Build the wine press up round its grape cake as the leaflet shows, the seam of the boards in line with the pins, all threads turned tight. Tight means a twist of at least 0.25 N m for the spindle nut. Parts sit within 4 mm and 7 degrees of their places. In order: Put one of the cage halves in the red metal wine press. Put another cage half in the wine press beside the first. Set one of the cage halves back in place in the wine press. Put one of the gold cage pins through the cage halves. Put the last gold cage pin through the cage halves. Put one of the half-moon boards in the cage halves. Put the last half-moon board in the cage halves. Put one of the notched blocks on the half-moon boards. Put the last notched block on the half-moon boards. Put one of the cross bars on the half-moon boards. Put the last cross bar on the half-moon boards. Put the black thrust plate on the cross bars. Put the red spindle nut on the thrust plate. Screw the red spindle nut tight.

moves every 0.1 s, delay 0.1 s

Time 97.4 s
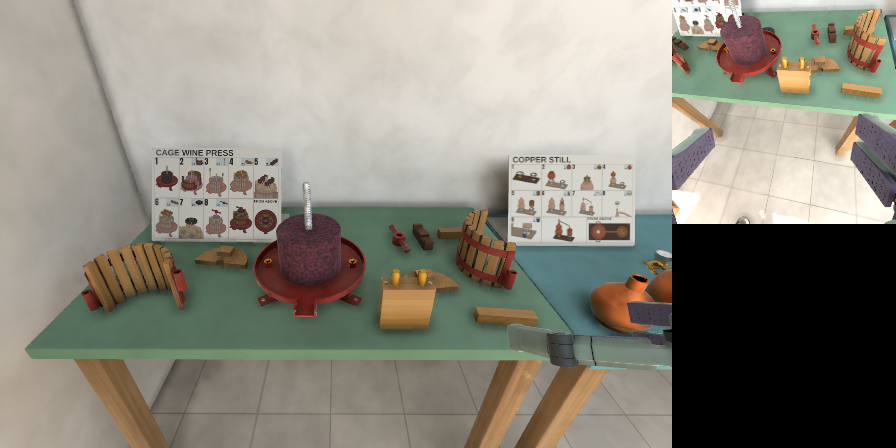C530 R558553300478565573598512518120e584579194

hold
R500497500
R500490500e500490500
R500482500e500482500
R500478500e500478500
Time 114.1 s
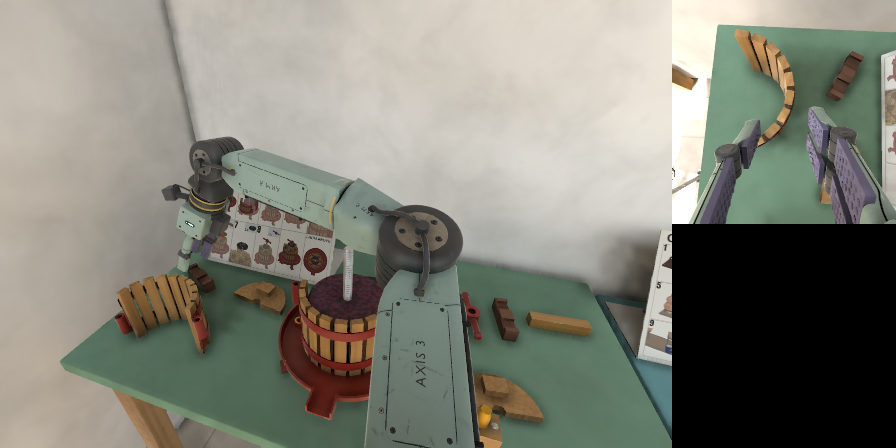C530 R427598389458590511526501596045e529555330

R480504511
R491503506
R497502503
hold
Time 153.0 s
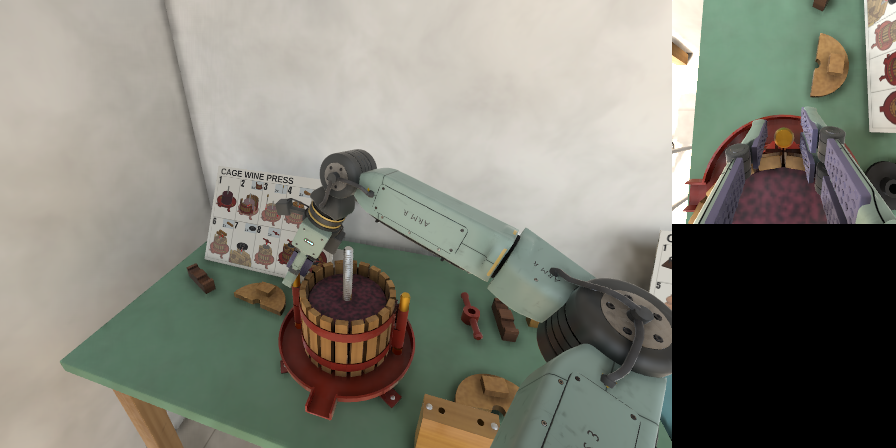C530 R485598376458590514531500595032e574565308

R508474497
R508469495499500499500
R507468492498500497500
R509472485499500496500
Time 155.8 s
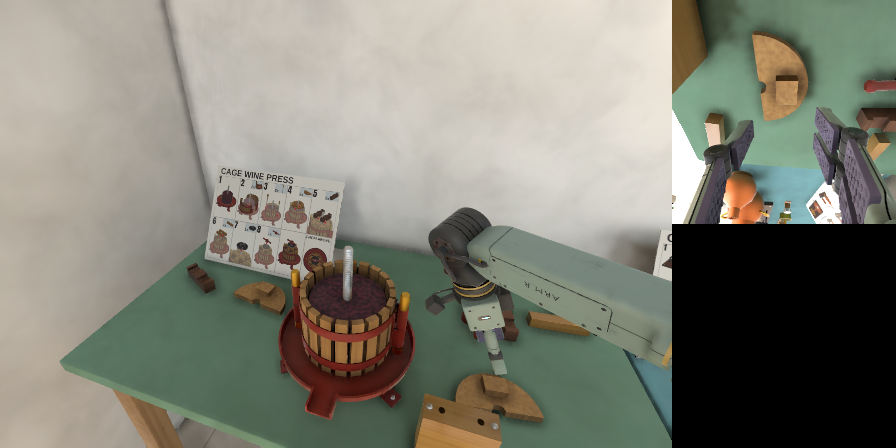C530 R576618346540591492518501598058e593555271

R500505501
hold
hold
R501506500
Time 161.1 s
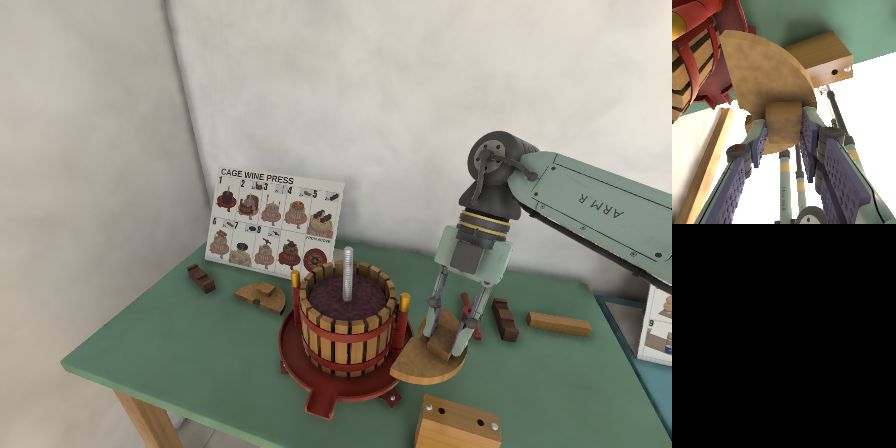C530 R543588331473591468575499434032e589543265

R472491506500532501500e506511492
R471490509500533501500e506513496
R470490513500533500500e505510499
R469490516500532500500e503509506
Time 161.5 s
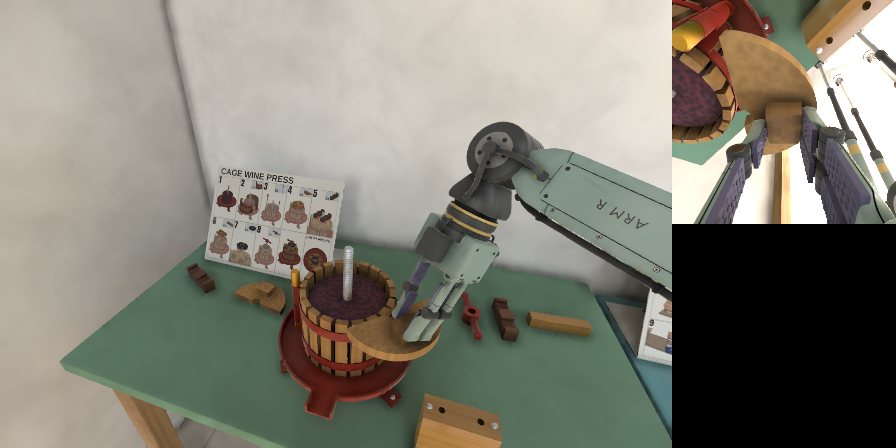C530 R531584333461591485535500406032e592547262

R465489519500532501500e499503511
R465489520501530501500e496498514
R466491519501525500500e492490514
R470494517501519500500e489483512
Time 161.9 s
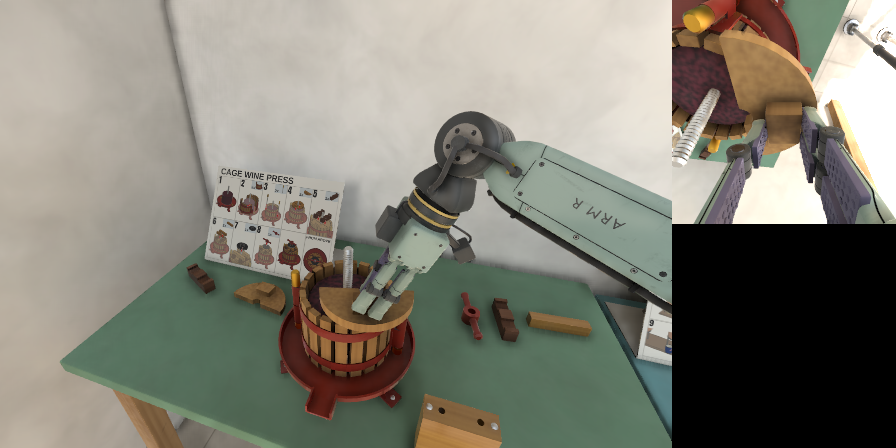C530 R516580341458591505488499401032e591548267

R478502513500511500500
R487510511500505501500
R497518514
R504523517
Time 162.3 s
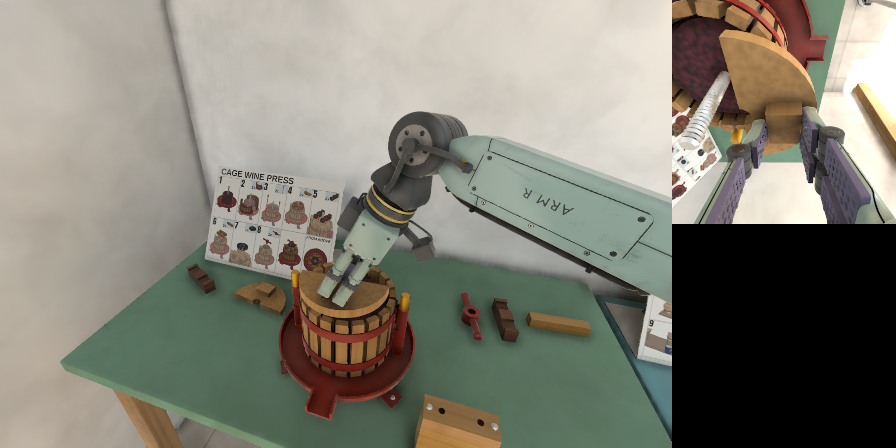C530 R506580347460591513469499405032e588543272

R506519516
R505511512
R502505506
hold
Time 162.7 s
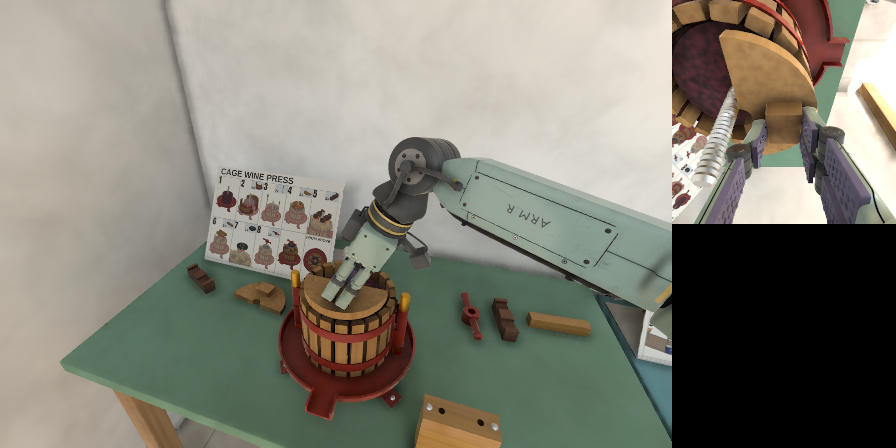C530 R508588353459590512469499405032e588546276

hold
R501499500
hold
R501500502
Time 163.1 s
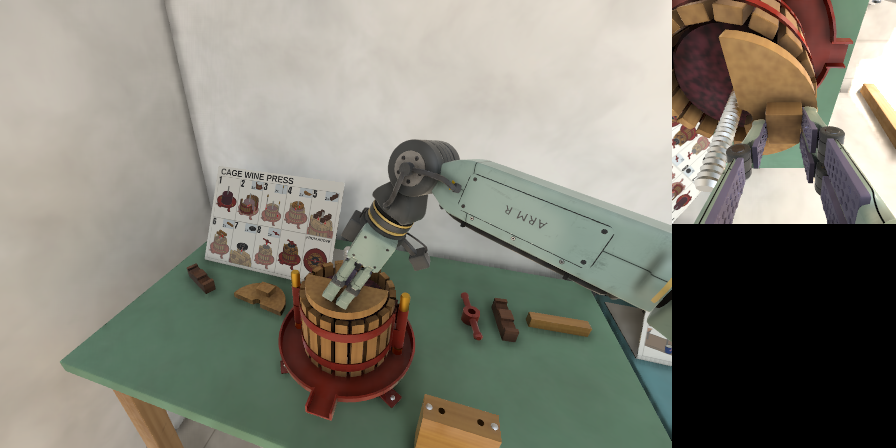C530 R508589354459591513469500405032e588546276

R501502504
R501502505501501500500
R501502505
R501502503
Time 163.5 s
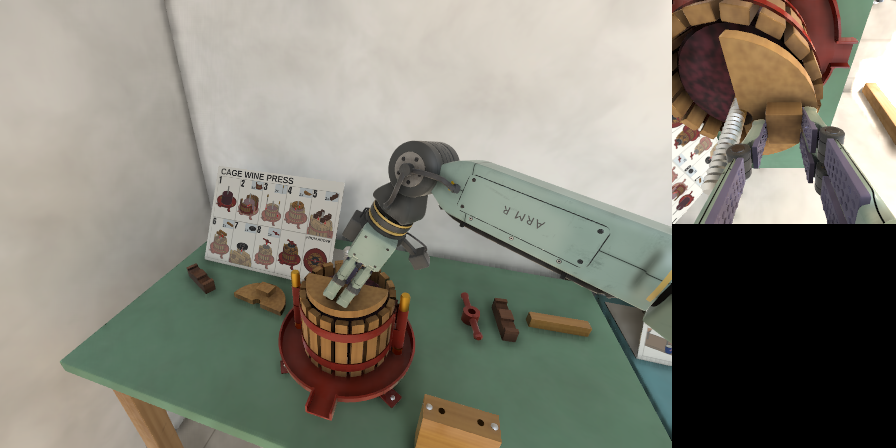C530 R508589356460590514468500405032e588547276

R501503502
R501504501
R500505501
R500505500
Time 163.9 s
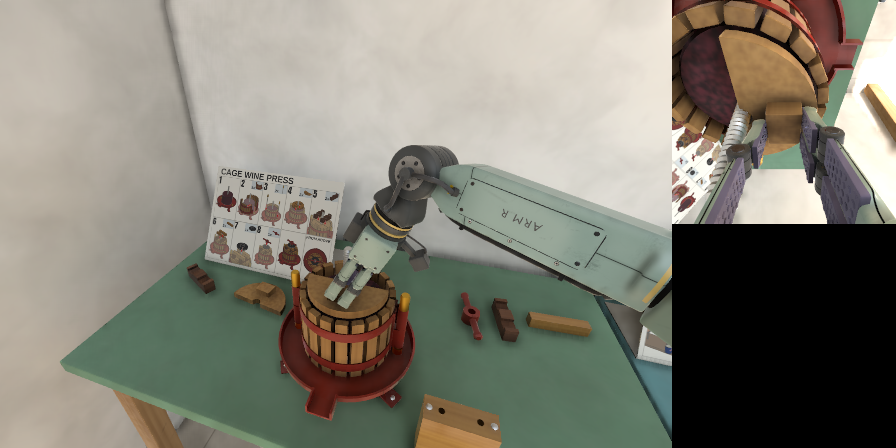C530 R509591357460590514468500405032e588547277

R500504500
R500504500
R500505500
R500505500
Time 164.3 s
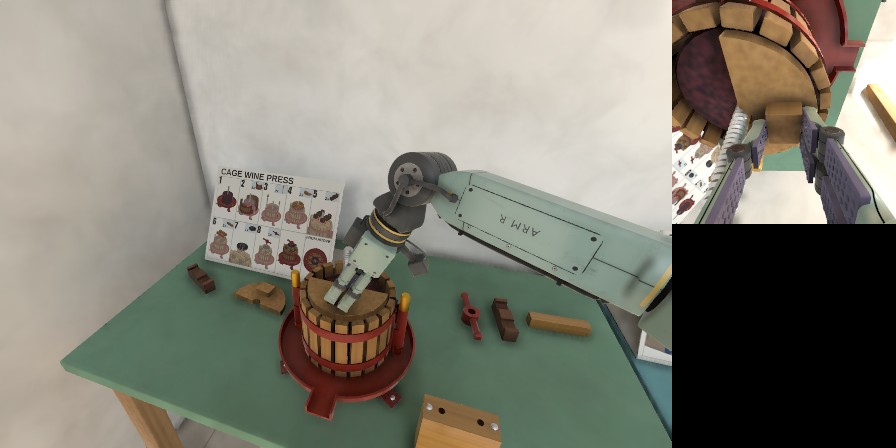C530 R509593357460590514468500405032e588548277

R500505500
R500505499
R500505499
R501505500
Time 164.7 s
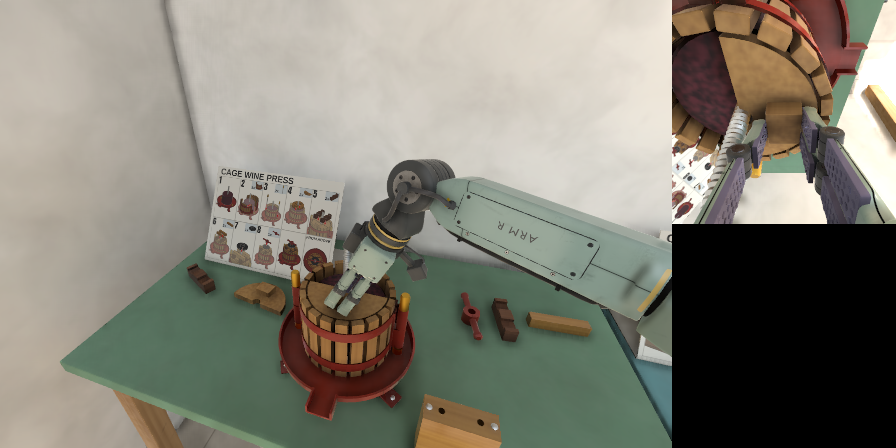C530 R509596357460590514468500405032e588549277

R500504500
R500502500
hold
hold
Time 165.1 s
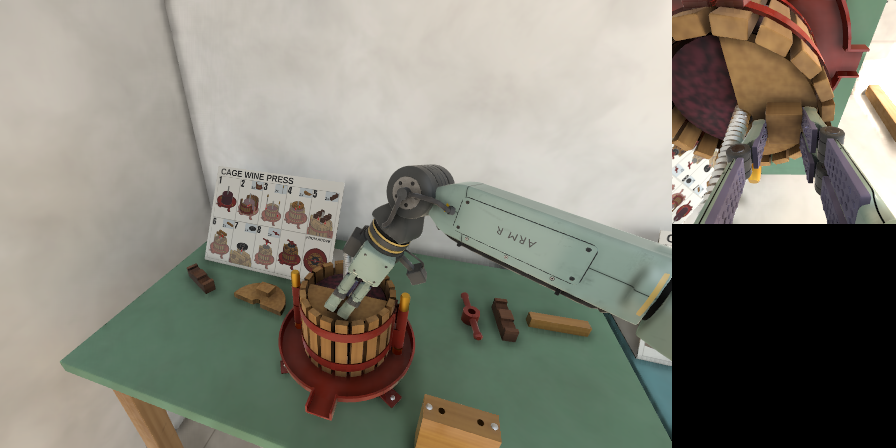C530 R509597357460590514468500405032e589549277

R500500500500500500510
R500500500500500500506
hold
hold
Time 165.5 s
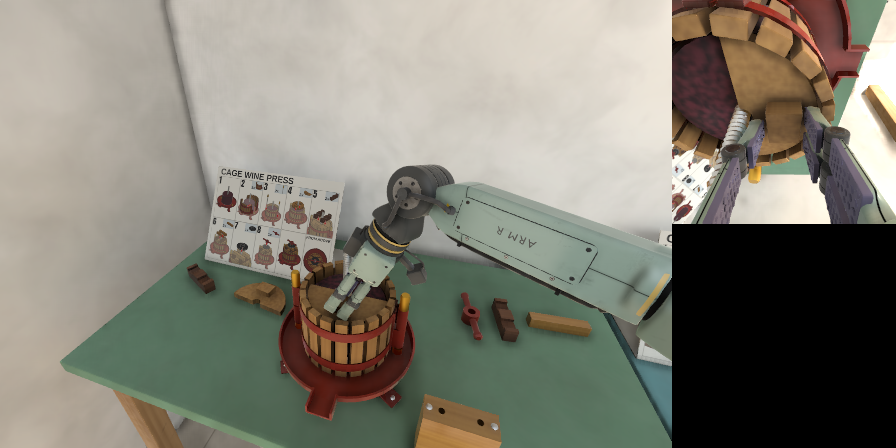C530 R509597357460590514468500405038e589549277

R500499500
R502494499
R504489499
R506482498
R506476495e500495494
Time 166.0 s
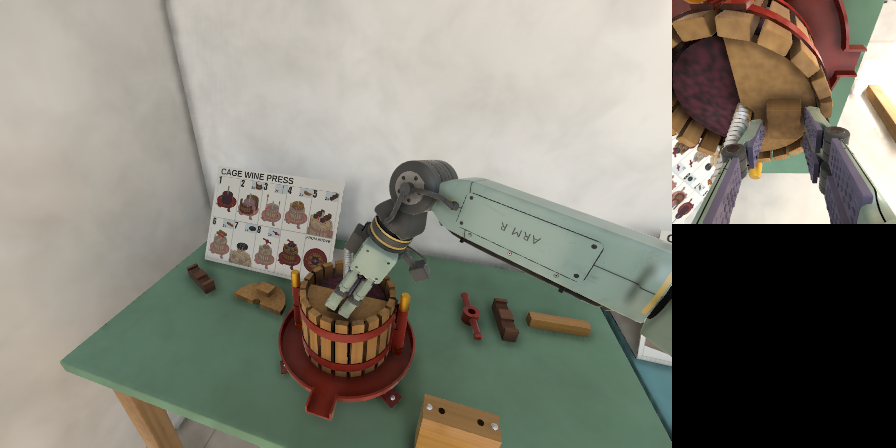C530 R510595356460590514468500405038e589549276

R502473490e499493493
R497475486e498490492
R495477488499499499500e497489495
R494479494499498499500e495491502
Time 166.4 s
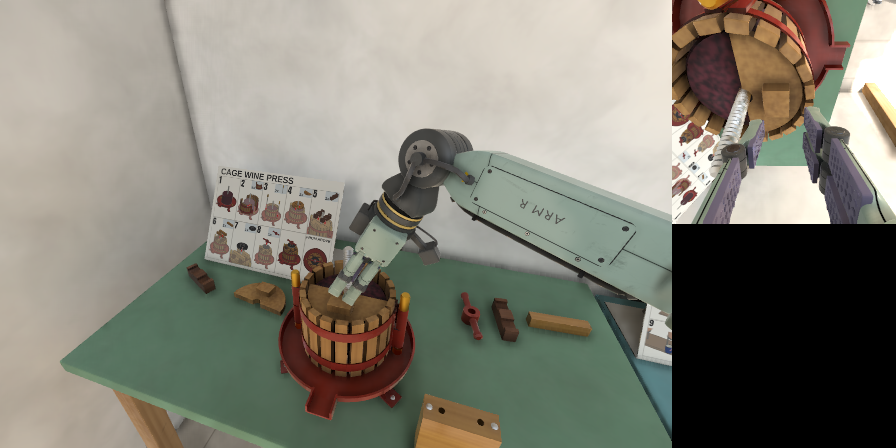C530 R510584352460590514468500405038e588545273

R487490502499497498500e494500516
R479502507499494497500e491507530
R469512511498490494500e483503540
R462518513498486491500e474504551
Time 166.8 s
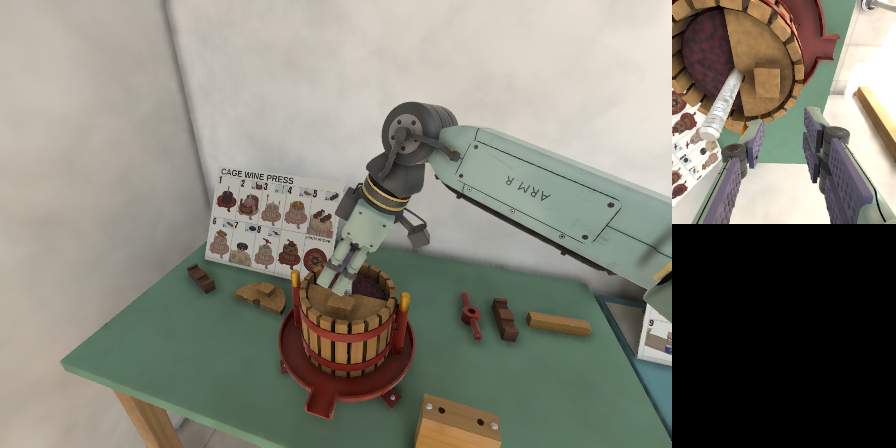C530 R505579352462592511473500404038e585544279

R457523515499481488500e465507559
R454527518500476486500e455506561
R457527521501475485500e450511557
R461526523503474484500e445511551
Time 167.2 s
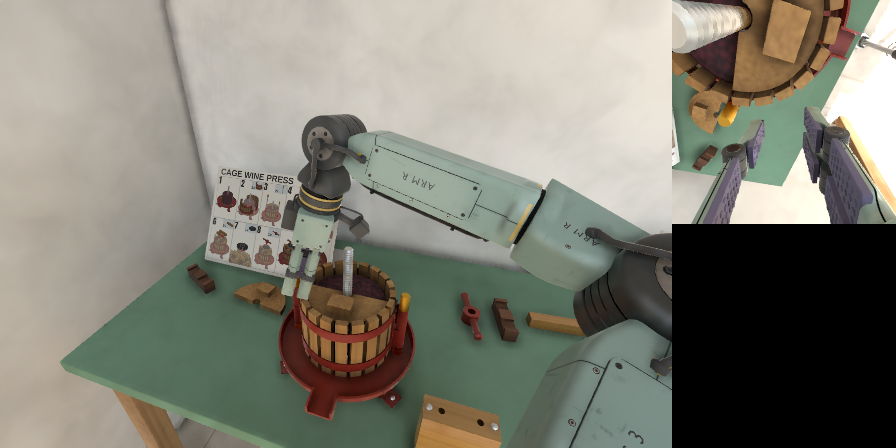C530 R487589359477597500501500400038e570547304

R467526526505474484500e446505539
R470526530506473484532e447502531
R474525533508474485500e452503524
R476525538510474486500
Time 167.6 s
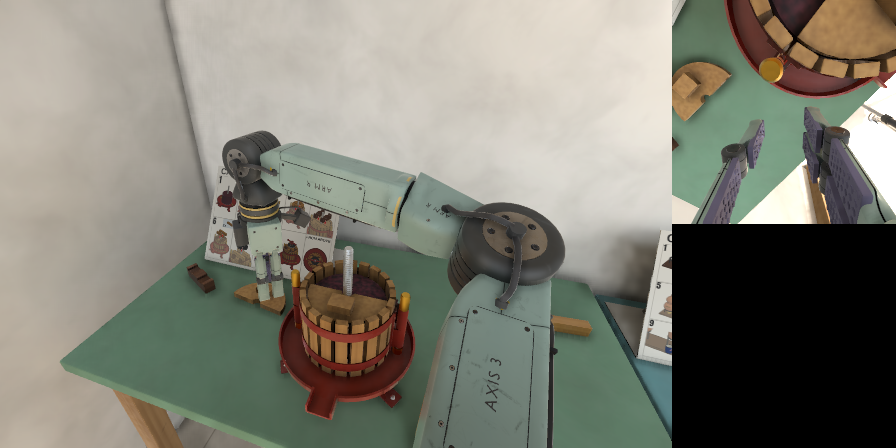C530 R471600370501600500540499409038e546550323

R479526542511474487500
R480527545512474488500
R482526547512476490500
R485524547511479493500
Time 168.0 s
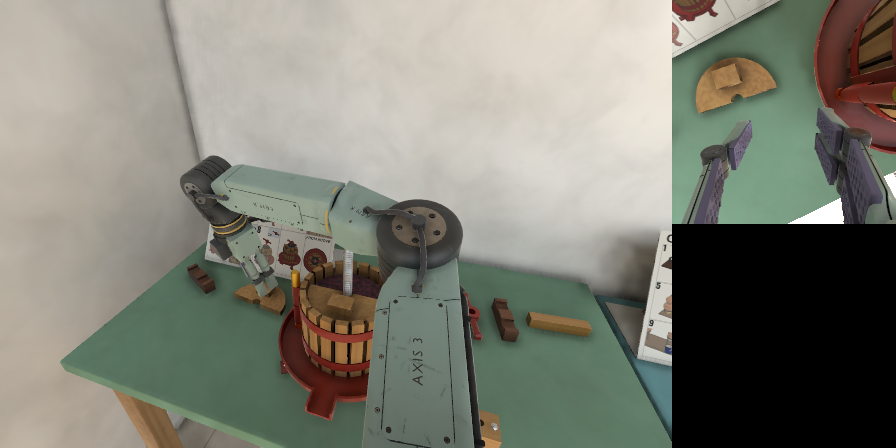C530 R461612388518597518573499431066e527554330

R489521541509484495500
R491518534508489497500
R494512523505493499500
R497507514503496500500
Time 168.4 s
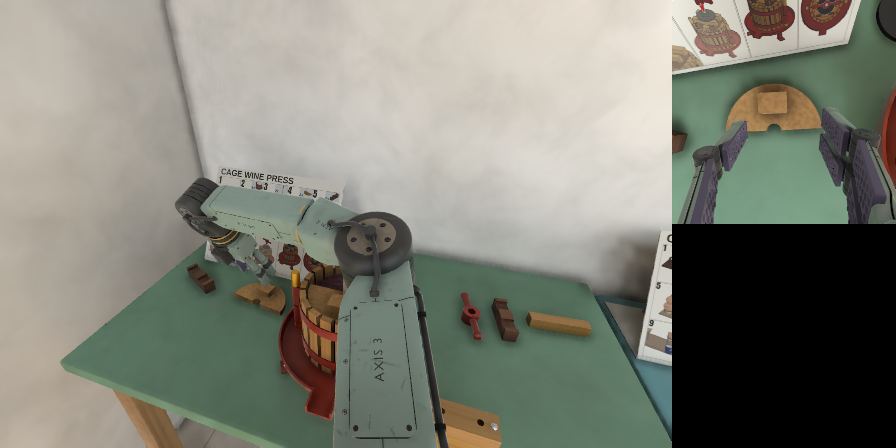C530 R455621406521592535587499451070e517560334

R500503508
hold
hold
R500500500
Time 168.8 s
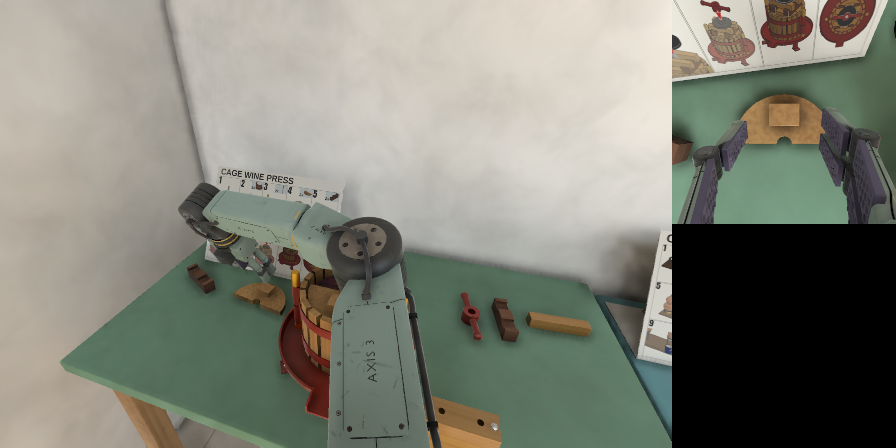C530 R454623410520591537589500454070e516561334

hold
Re498492498
Re497486496
Re496485496
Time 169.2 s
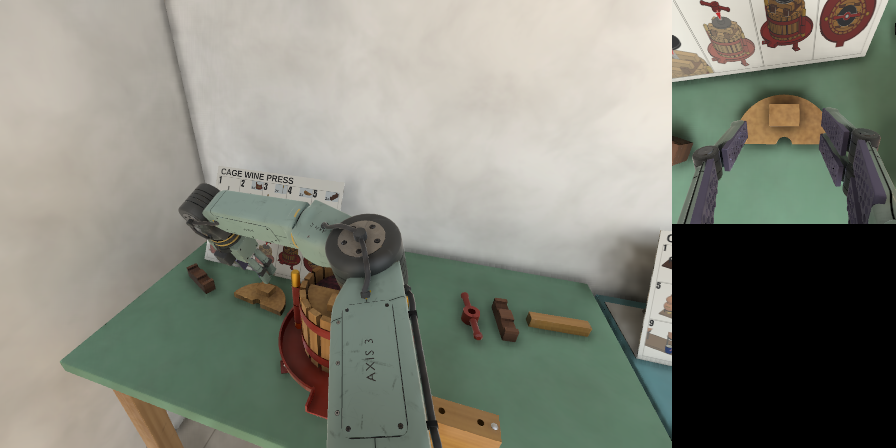C530 R454623410519591538589500454070e515560334

hold
hold
hold
hold
R501506502
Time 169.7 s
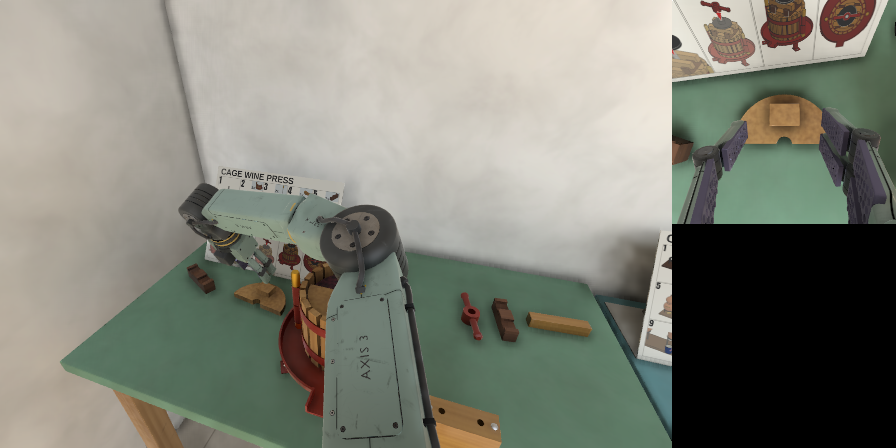C530 R454623410519591538589500454070e514556333

R502513503
R503522506
R504528507
R504529507
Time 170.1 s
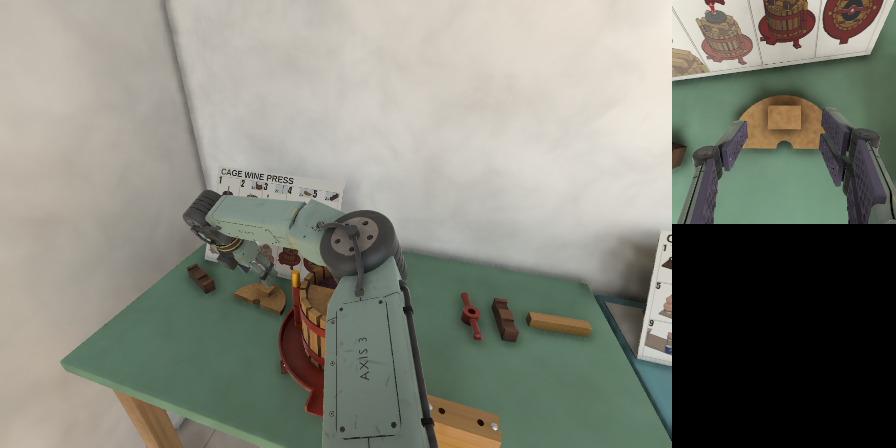C530 R455629411519591538589500454070e514559334

R503524506501500500492
R502518505
R502512503
R501507502
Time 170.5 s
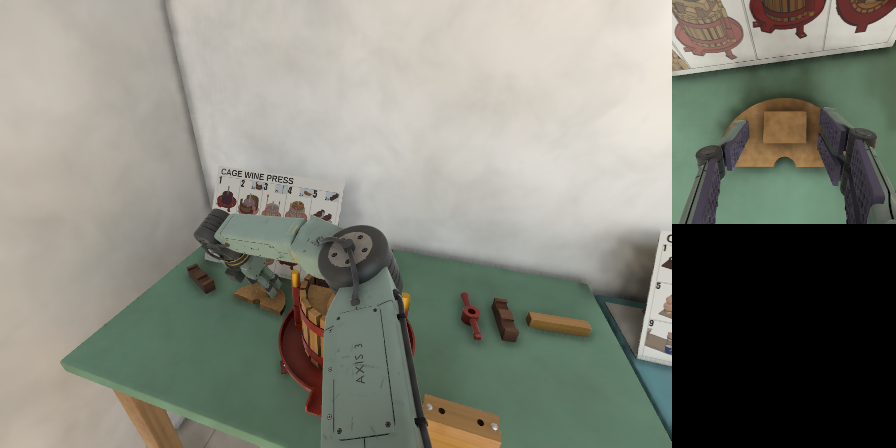C530 R457639414519590538589500454063e513565335

hold
hold
R500499499500500500460
R500500500500500500460
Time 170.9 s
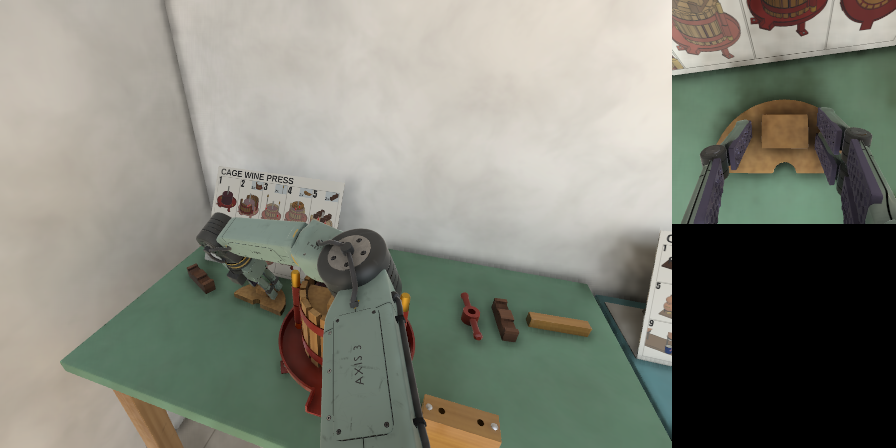C530 R457641414519590538589500454062e513566335

R500500500500500500460
R500500500500500500460
R500500500500500500460
R500500500500500500460
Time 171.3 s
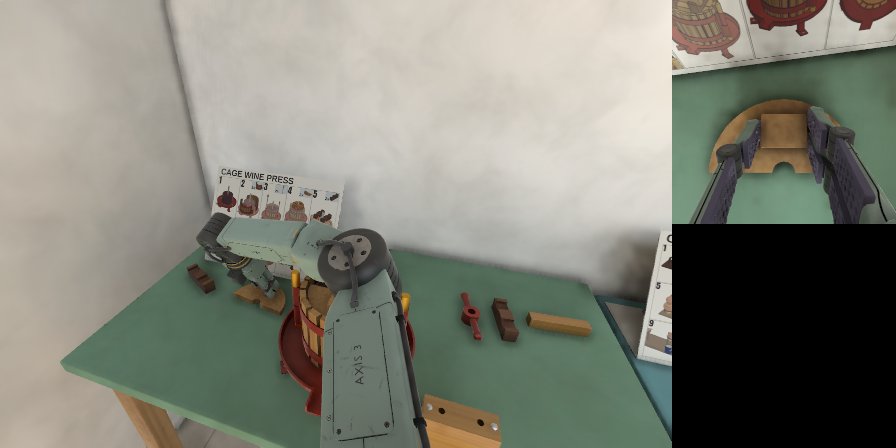C530 R457641414520590538589500454044e513566335

R500500500500500500490
R500500500500500500490
R500499500500500500490
R500496500
R500490500
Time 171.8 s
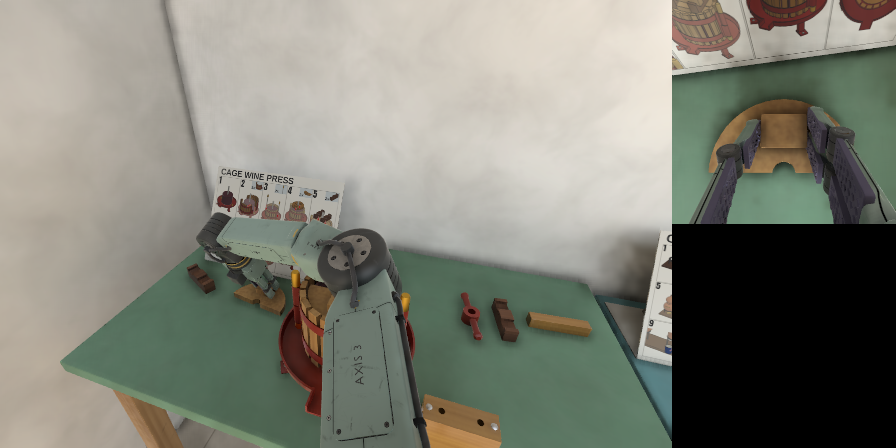C530 R457641414520590538589500454044e513566335

R500482500
R500478500
R500481500
R500487500
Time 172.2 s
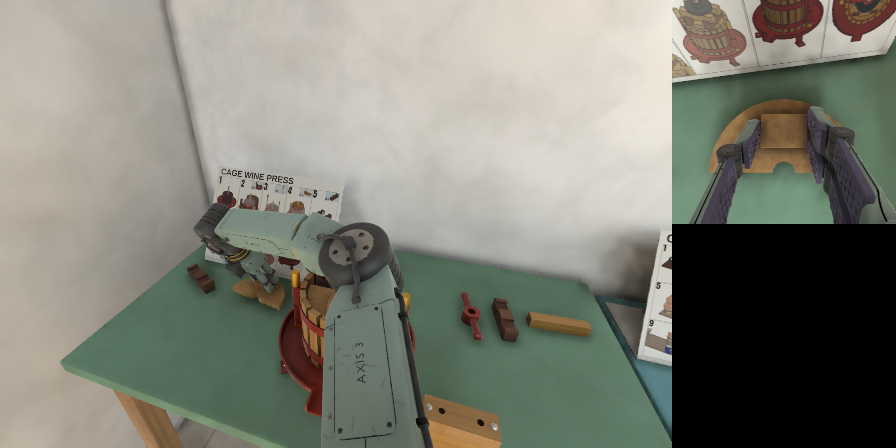C530 R457635414519590538589500454044e514563335

R500494500
hold
hold
R500494500
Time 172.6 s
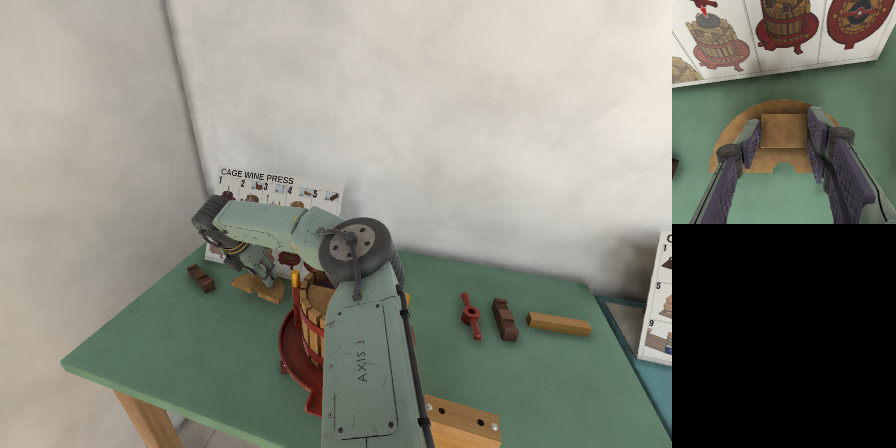C530 R457631414519590538589500454044e514562334

R500486500500499500500
R501474500
R501463500500499500500
R502454499500498500500
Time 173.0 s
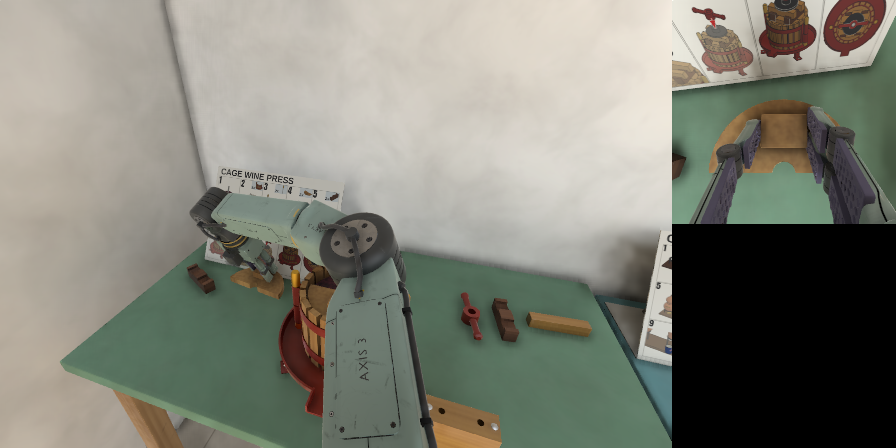C530 R457625414519590538589500455044e514559333

R504449498500498500500
R509451495500498500500e511484493
R515456493500497500500e519492495
R520464492500497500500e524495495
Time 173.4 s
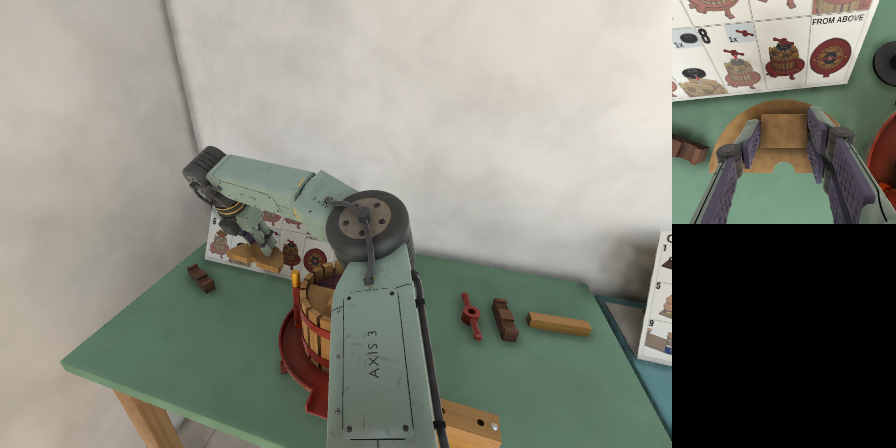C530 R459604413518590539591500458044e517550331

R525468489500497500500e528497495
R531474486500497500500e534498493
R538479484500497500500e540495488
R544485481499497500500e545500486
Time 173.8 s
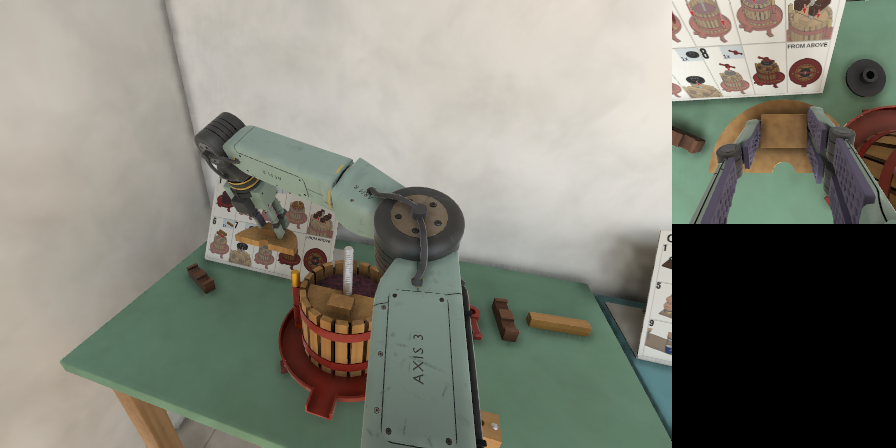C530 R470589408515590540593501462044e530548328

R547490478499497500500e548507484
R550495476e550507479
R553499475499498499500
R552501473499497500500
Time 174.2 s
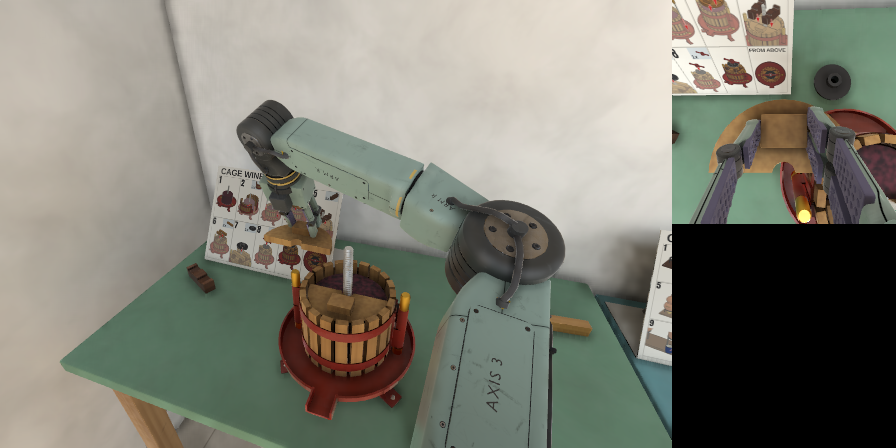C530 R490584399514590541594501466044e552549320

R548503471499498500500
R540507470
R528509472
R515510479
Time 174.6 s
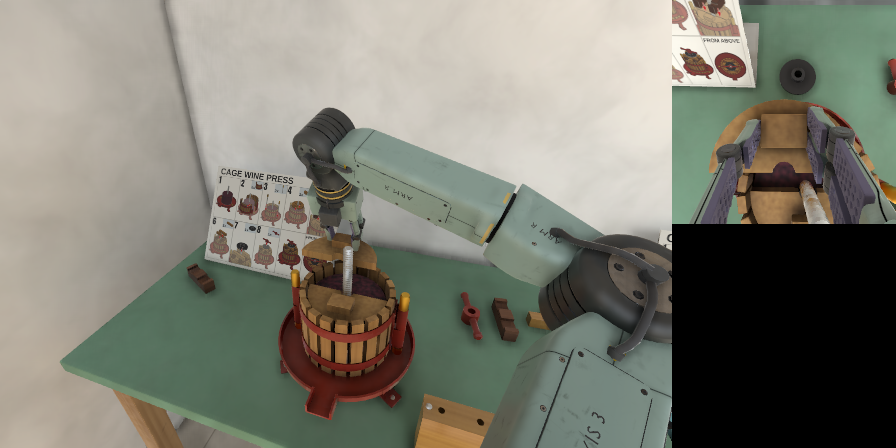C530 R511585386512590542595501469044e571551305

R504508487
R500505493
hold
hold
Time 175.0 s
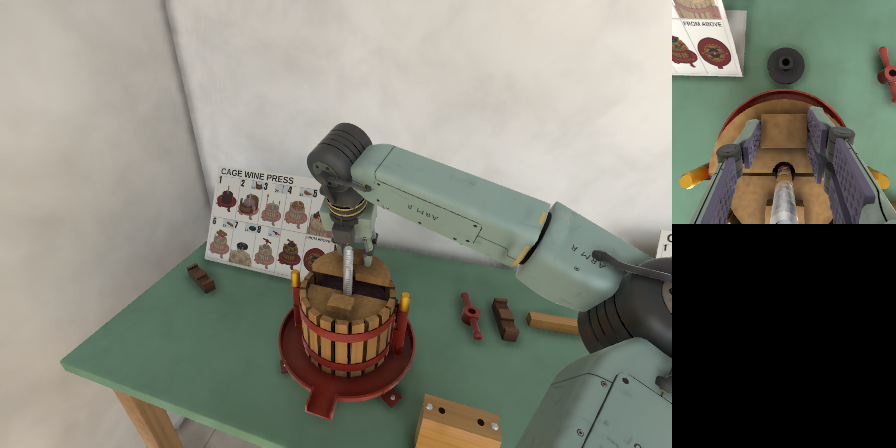C530 R515588380513590541595500469044e576552300

hold
R500501500
R499501499
R499502497
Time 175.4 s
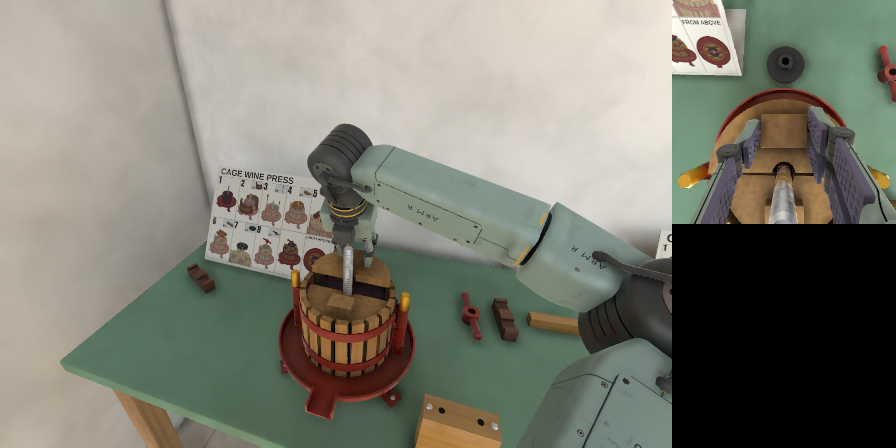C530 R515588380513590541595500469044e576552300

R499502497
R499502497
R499502496
R499502496
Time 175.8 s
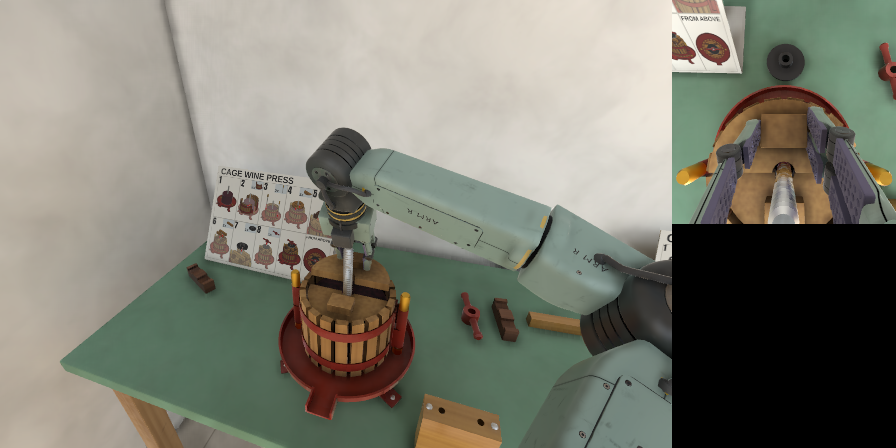C530 R514589378513590541595500469044e577553300

R499502497
R499502498
R499504499
R500505500
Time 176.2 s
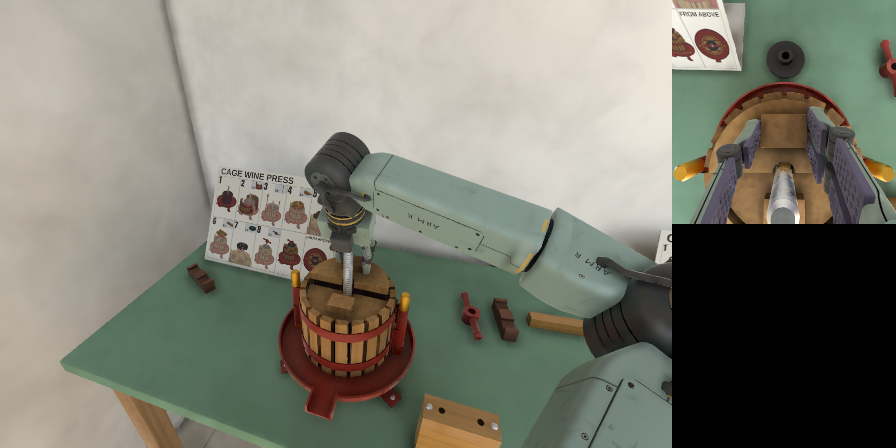C530 R514591377513590541595500469044e577553299

R500505500
R500504500
R500504500
R500505500
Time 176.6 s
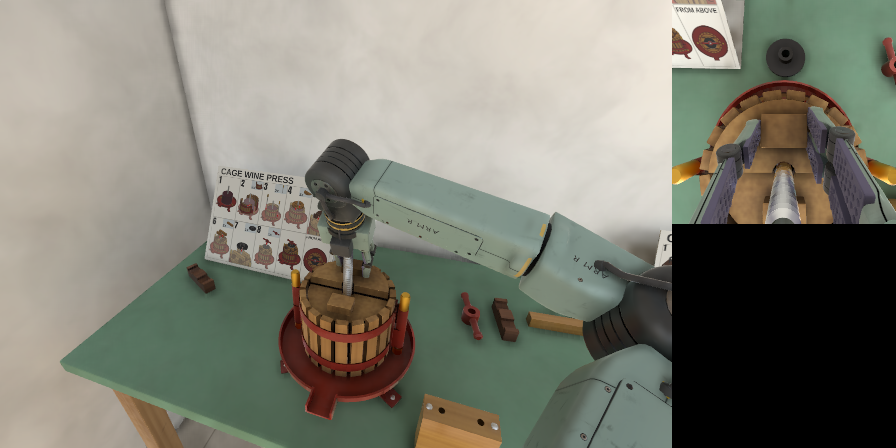C530 R514593377513590541595500469044e578554300

R500505500
R500505500
R500505499
R500505499
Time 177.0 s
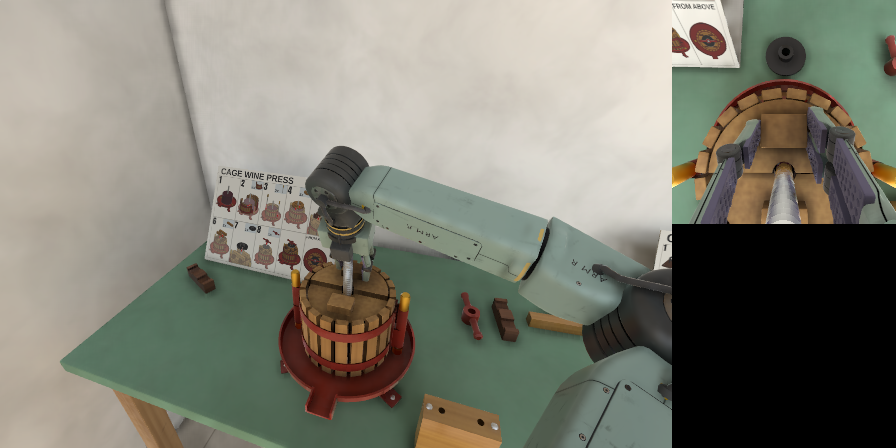C530 R514595377513590541595500469044e578555300

R500505500
R500504500
R500502500
hold
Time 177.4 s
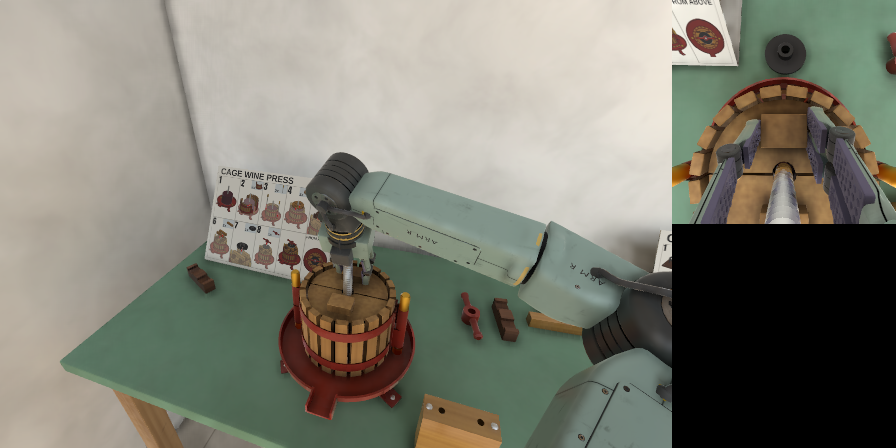C530 R514597377513590541595500469044e578556300

hold
R500501500500500500514
hold
hold
hold
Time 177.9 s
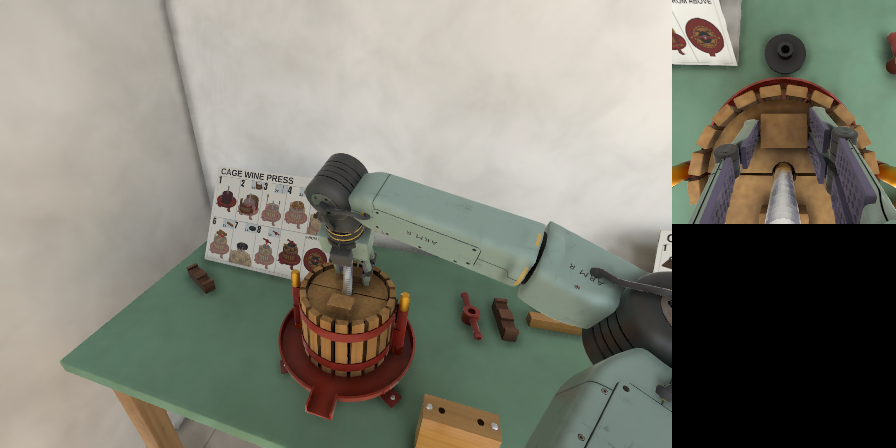C530 R514597377513590541595500469050e578556300

hold
hold
R499497499
R499491497
R498484495
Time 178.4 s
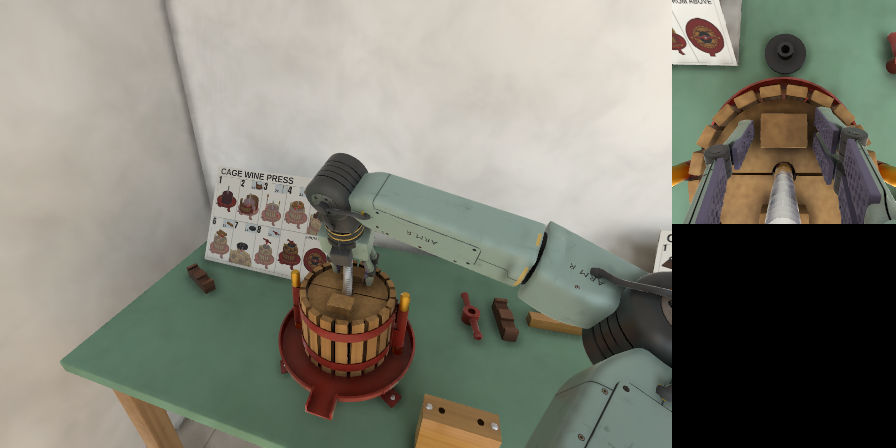C530 R514597377513590541595500469058e578556300

R498479494
R500476499e497493500
R503475508
R504477512
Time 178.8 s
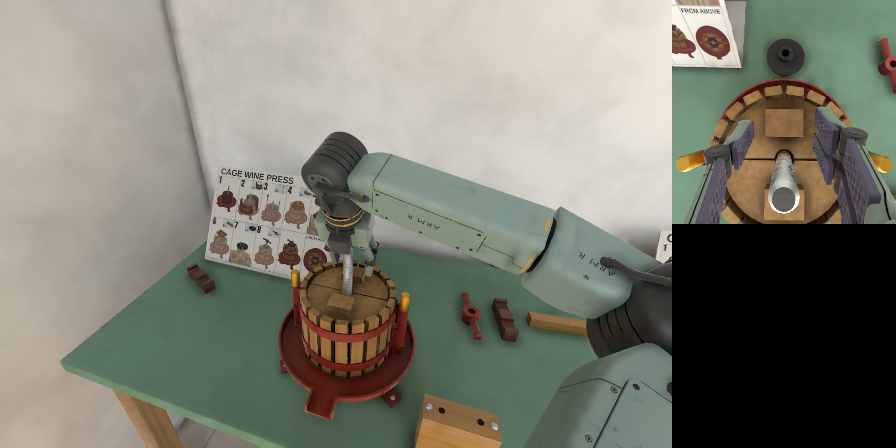C530 R513588375513590541595500469058e577552299

R504477510
R509483506500497500500
R516495502499493501500
R525506501496487501500
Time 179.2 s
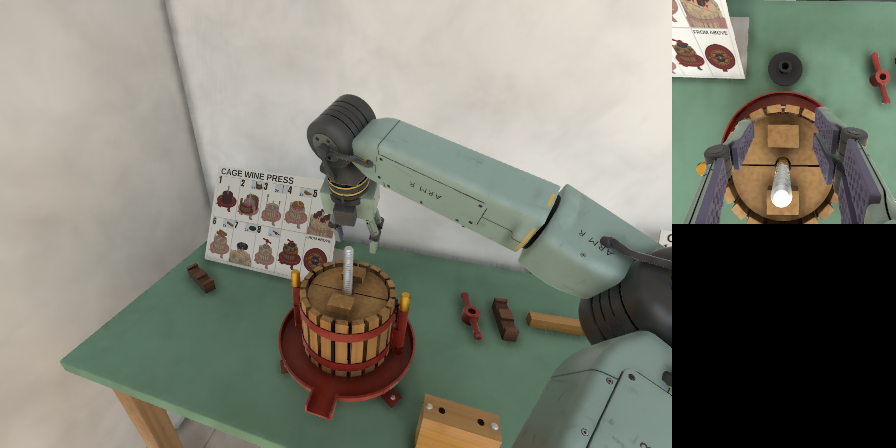C530 R516579379512590541596500471058e576549300

R531513500494480501500
R534517499493474501500
R534518499492471500500
R530517500491471498500
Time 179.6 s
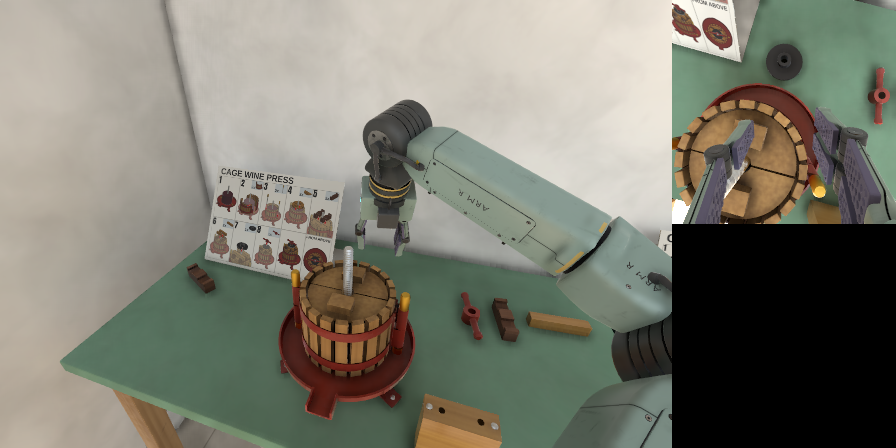C530 R527582379502593536600500494058e584558293

R528516499491470497500
R528516499491469497500
R527515499492469496500e499500502
R525515499493469494500e497492502
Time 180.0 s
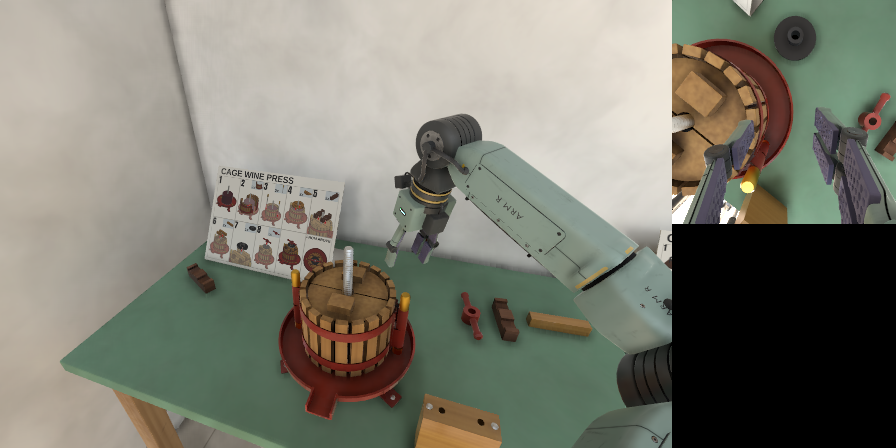C530 R541591379490598519590501544058e586565293

R524513499493470493500e495485502
R524513499494470493500e495489504
R524513499495469492500e496489501
R523513500496470492500e496488500
